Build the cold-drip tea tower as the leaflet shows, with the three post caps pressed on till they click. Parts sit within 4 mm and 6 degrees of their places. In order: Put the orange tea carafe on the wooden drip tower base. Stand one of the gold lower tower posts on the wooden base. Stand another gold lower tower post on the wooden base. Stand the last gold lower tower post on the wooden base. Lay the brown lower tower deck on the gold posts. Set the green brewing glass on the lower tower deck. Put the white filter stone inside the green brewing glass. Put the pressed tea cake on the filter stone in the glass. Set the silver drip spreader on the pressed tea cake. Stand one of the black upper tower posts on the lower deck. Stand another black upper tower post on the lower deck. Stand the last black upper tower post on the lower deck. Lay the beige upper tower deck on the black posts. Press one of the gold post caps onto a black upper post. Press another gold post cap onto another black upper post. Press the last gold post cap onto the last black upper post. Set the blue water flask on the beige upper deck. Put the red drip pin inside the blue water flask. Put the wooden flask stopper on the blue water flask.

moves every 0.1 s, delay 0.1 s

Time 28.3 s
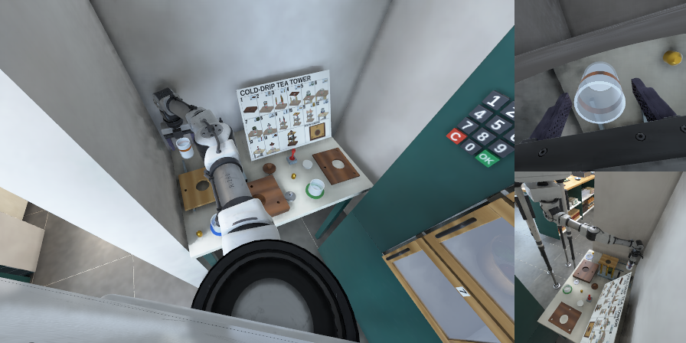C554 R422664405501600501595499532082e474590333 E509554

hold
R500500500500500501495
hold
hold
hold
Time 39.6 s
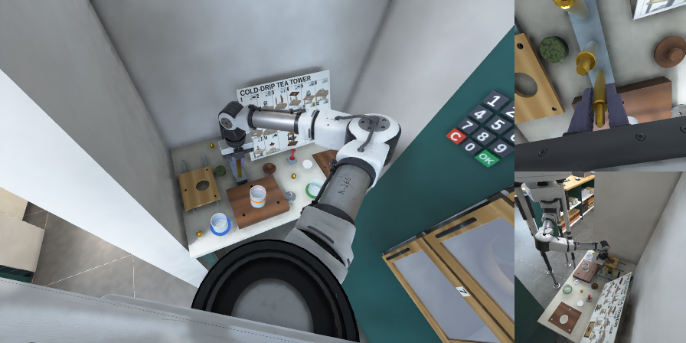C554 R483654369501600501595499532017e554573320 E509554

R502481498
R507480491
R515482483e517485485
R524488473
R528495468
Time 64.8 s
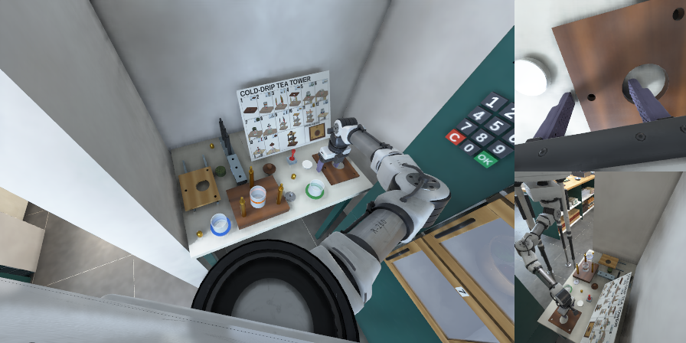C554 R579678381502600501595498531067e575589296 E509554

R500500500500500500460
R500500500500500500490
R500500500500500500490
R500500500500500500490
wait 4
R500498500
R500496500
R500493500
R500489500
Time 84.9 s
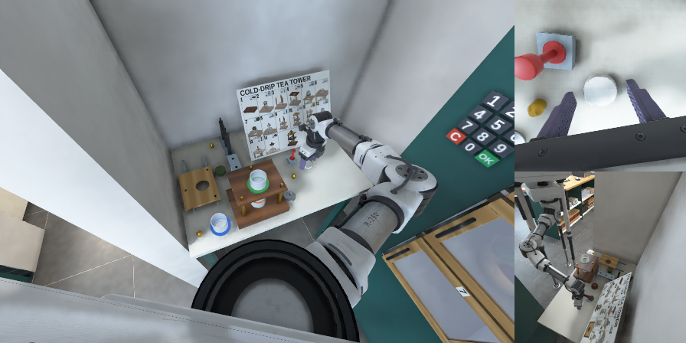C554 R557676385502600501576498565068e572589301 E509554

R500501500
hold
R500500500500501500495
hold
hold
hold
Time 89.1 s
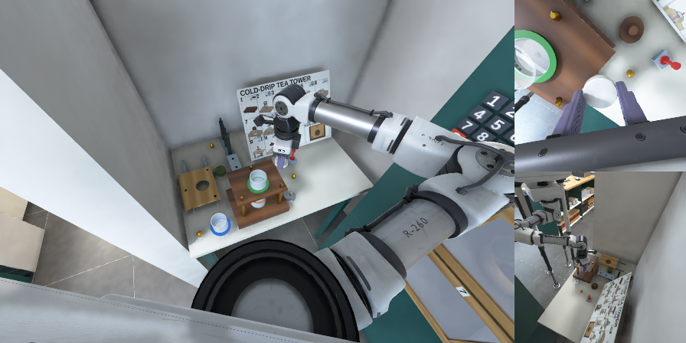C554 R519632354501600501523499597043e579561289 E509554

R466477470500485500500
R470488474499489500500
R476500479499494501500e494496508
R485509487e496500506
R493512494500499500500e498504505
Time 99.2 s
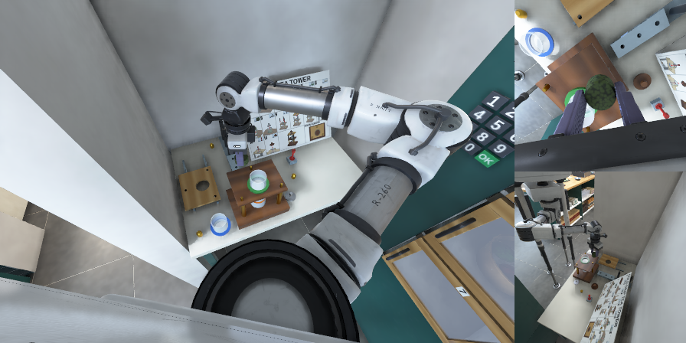C554 R489623350500600501500499600039e567558306 E509554

R526502475
R516510485
R507513493
R502510498
hold
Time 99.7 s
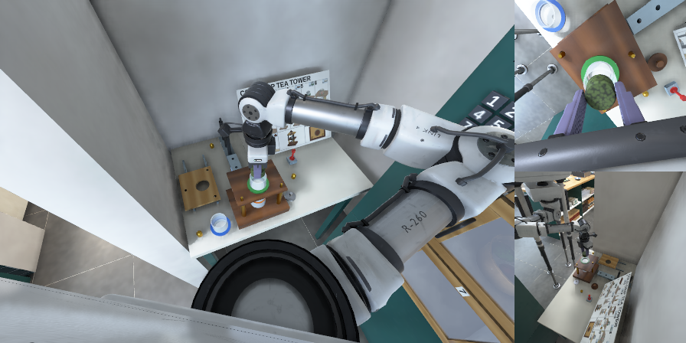C554 R500623339500600501500499600039e577559293 E509554

hold
hold
R500502501
R500505501
R500506500
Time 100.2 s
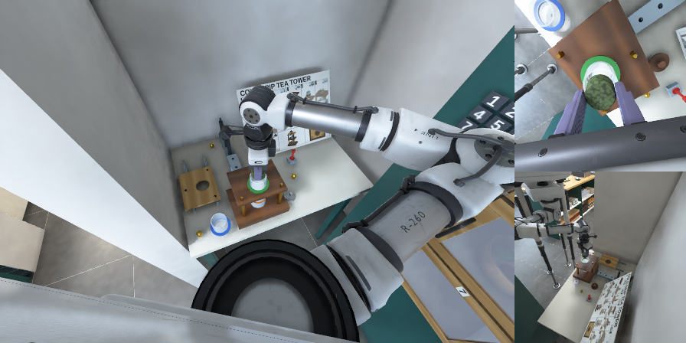C554 R500625339500600501500499600039e577559293 E509554

R500506500
R500508500
R500510500
R500509500
R499505500
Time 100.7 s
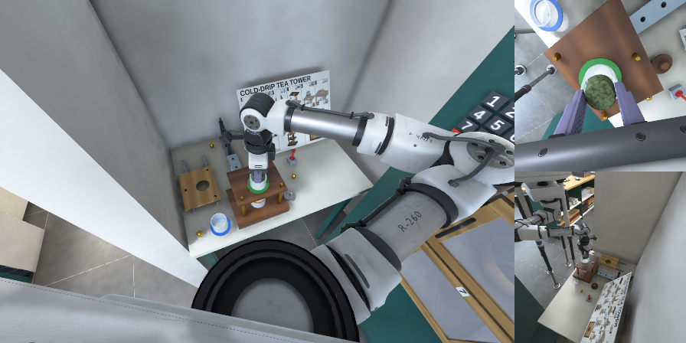C554 R500629339500600501500499600039e577562294 E509554

R500502500
hold
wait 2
R500500500500500499515
hold
hold
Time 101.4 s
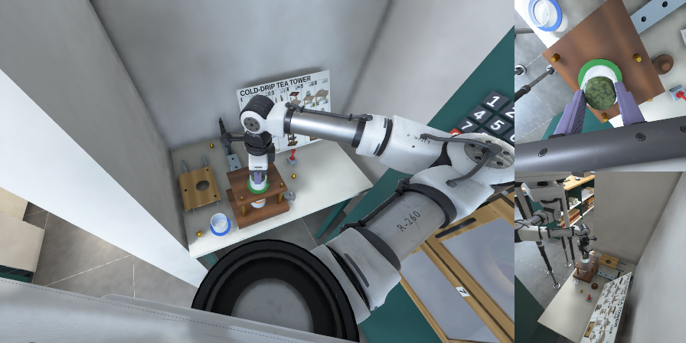C554 R500630339500600501500499600039e577562294 E509554

hold
hold
hold
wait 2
R500496500
R501492500500500500480
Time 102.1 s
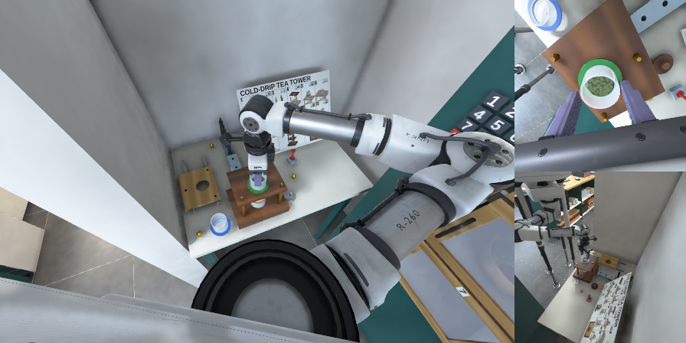C554 R500630339501600501500499600054e577562294 E509554

R507491501e503493493
R515492504500499501500e506495487
R528499508500497502500e513504478
R539508511499494503500e518513471
R544516511499491505500e517518469
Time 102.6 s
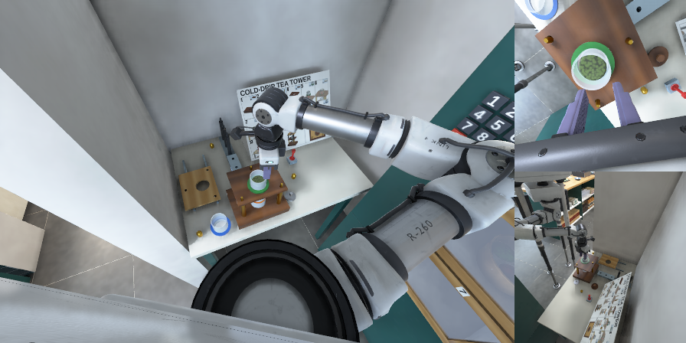C554 R509628341499600500497500600034e580561289 E509554

R543519512500489505500e516520469
R539525511500489505500e512523475
R534533509499489505500e507525484
R525541506499489505500e505527490
R517546504499490505500e502528494
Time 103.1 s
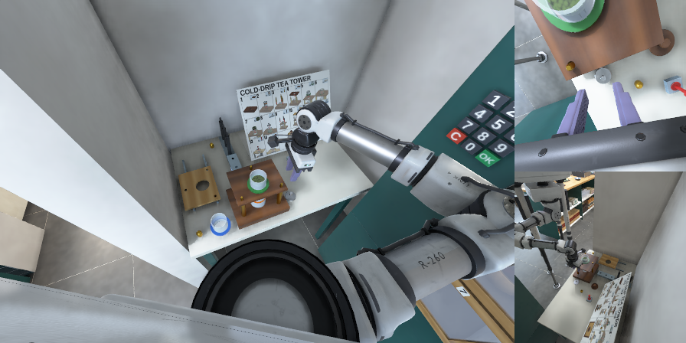C554 R530641346490599498478500598034e587572275 E509554

R508547502499491504500
R503544500499493503500
R500533500
R500521499
R500510500
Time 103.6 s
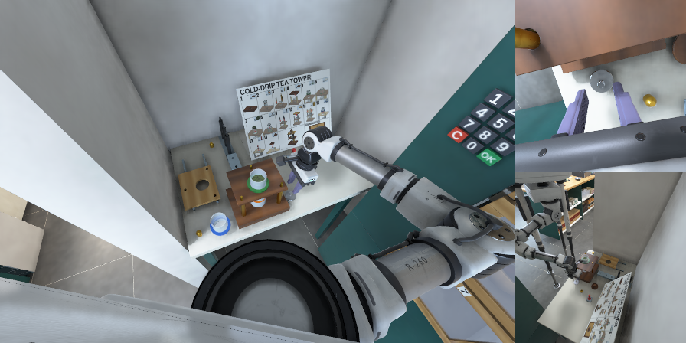C554 R533662347484599494466500594034e586585274 E509554

hold
hold
hold
R500503500
R500507500
R500513500
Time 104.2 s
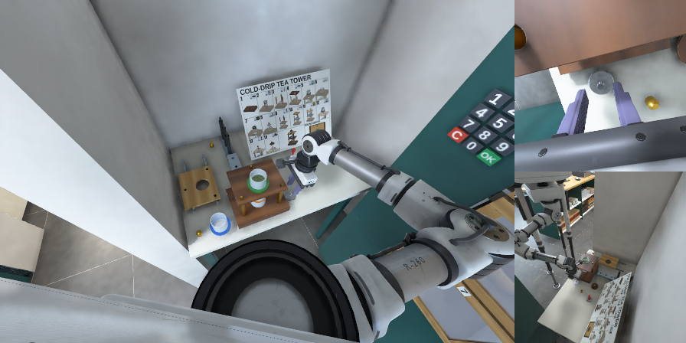C554 R533664346485599495466500594034e586587274 E509554

R500516500
R499516500
R499513500
R500509500
R501506500500499500500
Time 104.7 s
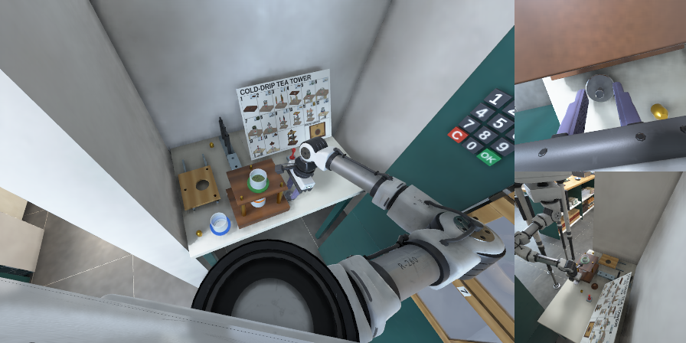C554 R533671346485599494466500594034e585591275 E509554

R500503500
hold
R500500500
R500500500500500500495
hold
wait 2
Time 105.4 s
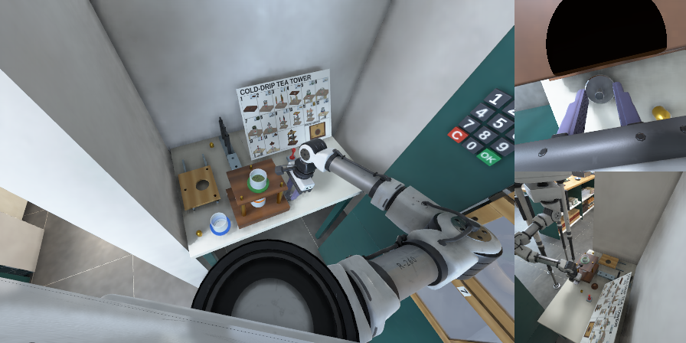C554 R533673346485599494465500594034e585592275 E509554

R500500500500500500495
hold
R500500500500500500495
hold
R500500500500501500495
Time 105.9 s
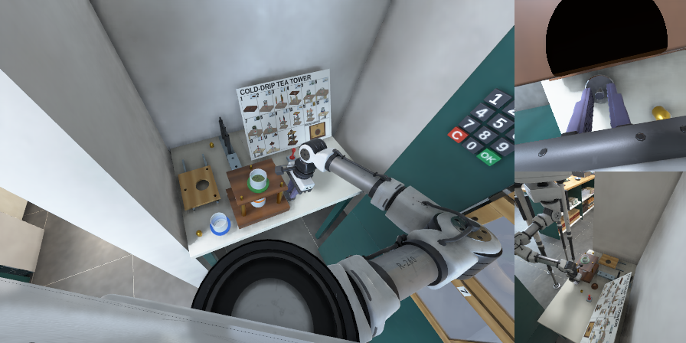C554 R533673346485599494465500594019e585592275 E509554

hold
R500500500500500500495
hold
R500500500500500500497
hold
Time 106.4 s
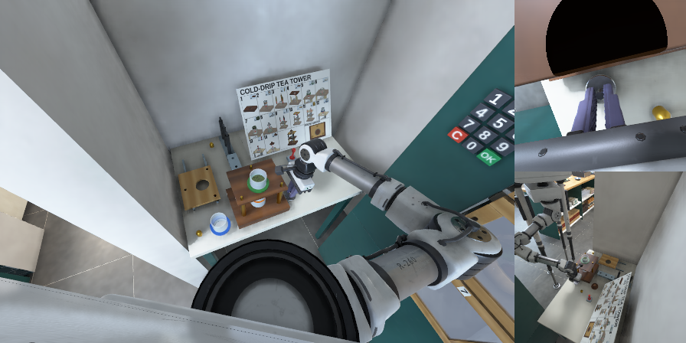C554 R533673346485599494466500594011e585592275 E509554

R500500500500500500497
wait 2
R500498500
R501496500
R501493500
R500490500
R499482500e502488500
R500472500e503482499
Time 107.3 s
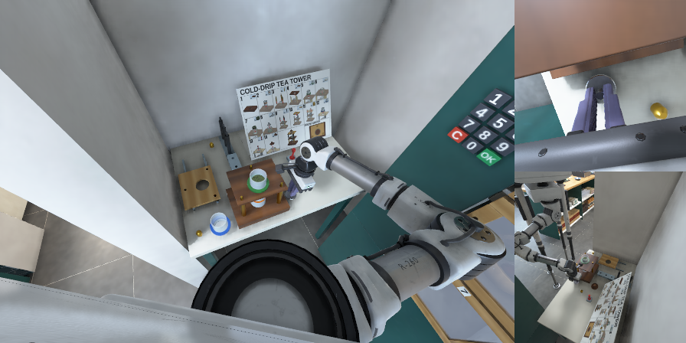C554 R533670346485599494466500594011e585591274 E509554

R500459500e504478497
R499451500e503476498
R497447499e502473499
R495447499e502473499
R488449497
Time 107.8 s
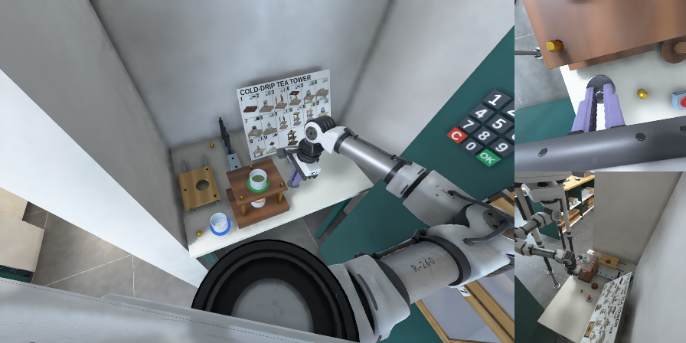C554 R533648347485599495466500594011e587579274 E509554

R480451495e498475505
R470457492e495477511
R463464490e493480515
R457472488e492484518
R455479487e490486521
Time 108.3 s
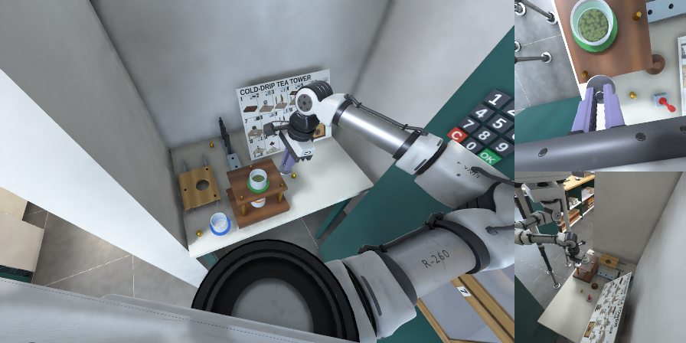C554 R520624344484599495466500594011e585567277 E509554

R459491489e490491521
R467502491e491498519
R479511494e495503512
R490513498
R497509500
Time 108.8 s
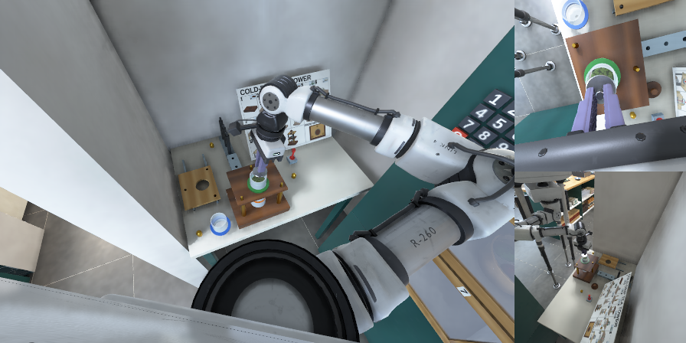C554 R501621339484599495466500594011e581563287 E509554

hold
hold
hold
R500503500
R500505500
R500506500
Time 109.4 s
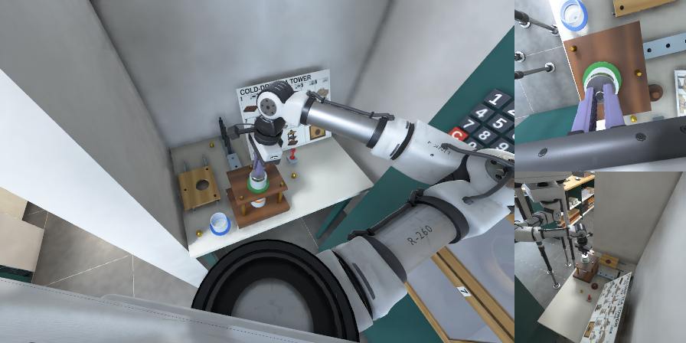C554 R500623339484599495466500594011e581565288 E509554

R500506500
R500509500
R500511500
R500511500
R500510500
